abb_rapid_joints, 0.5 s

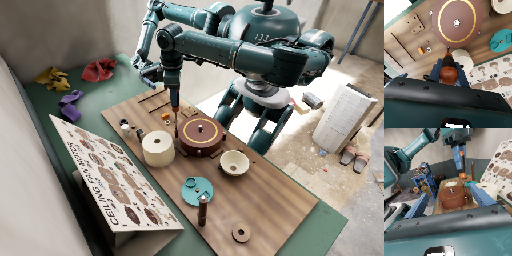R joints 110 72 -139 110 -163 -58 54, 382 -174 1010, 3 100 1, 100 -3 0, 100. L joints 110 10 -95 83 -70 89 -148, 450 -22 1042, 1 -2 -100, 65 76 -1, 29. Torso joints 361. Base. Camera 784 460 1485, -46 -54 -71, -75 66 -1
T_ROB_R: MoveAbsJ [110.2,72.2,-139.1,110.2,-162.5,-57.8,53.6], vmax, fine, tool0;
T_ROB_R: g_MoveTo 99.8;
T_ROB_L: MoveAbsJ [110.0,9.9,-95.4,83.3,-70.2,89.4,-147.8], vmax, fine, tool0;
T_ROB_L: g_MoveTo 28.9;
Set_torso [360.7];
Set_base [0.0,0.0,0.0];

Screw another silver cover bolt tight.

T_ROB_R: MoveAbsJ [110.3,72.2,-139.1,110.2,-162.6,-57.7,53.6], vmax, fine, tool0;
T_ROB_L: MoveAbsJ [111.0,9.8,-95.8,83.2,-69.2,89.6,-138.2], vmax, fine, tool0;
T_ROB_L: g_MoveTo 0.0;
Set_base [0.0,-0.1,0.0];
